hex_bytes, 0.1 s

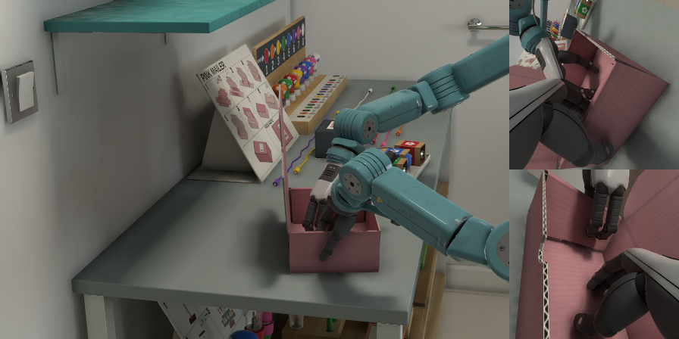R 127 635 1557, -1 100 0, -68 -1 -74, 39, tips 15 20 124, 21 73 126, 4 74 125. L 107 608 1423, -40 91 7, -4 6 -100, 35, tips 15 -22 124, 21 -70 125, 4 -73 125. Base. Camera 653, -1 30 95, 100 3 0

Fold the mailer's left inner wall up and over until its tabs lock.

8008008008008008007B880080080080080080080080080080B81781E7F174B805B4280080080080281180480080D7FF800800800
